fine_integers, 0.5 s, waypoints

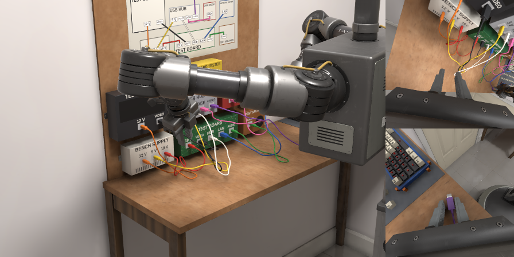R 297 -418 20, -38 -43 -82, -75 66 0, 25. L 501 187 187, 22 -43 -87, -8 -90 43, 26. Base. Camera -489 1357 780, 60 -73 -35, -78 -63 -2
29708,-41816,2034,10523,-23381,3267,2468,50139,18657,18678,26757,-380,3224,2574,0,0,0

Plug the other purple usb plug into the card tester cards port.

29666,-41844,1929,10531,-23390,3286,1468,50139,18717,18644,26749,-375,3217,2574,-1,0,1
